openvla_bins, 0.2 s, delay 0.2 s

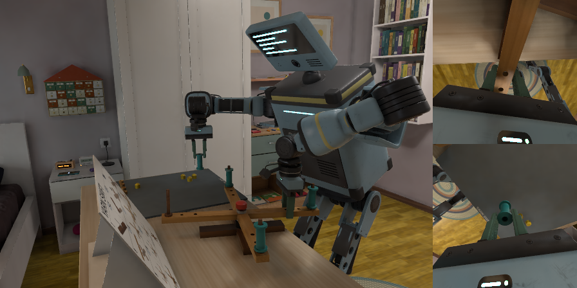R -69 46 1334, 3 97 23, -99 5 -10, 29. L 220 210 995, 0 98 22, -12 -22 97, 32. Base. Camera 482, -3 -98 -22

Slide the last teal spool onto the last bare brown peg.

126 123 97 129 128 129 47 126 131 112 128 156 133 53 128 128 128
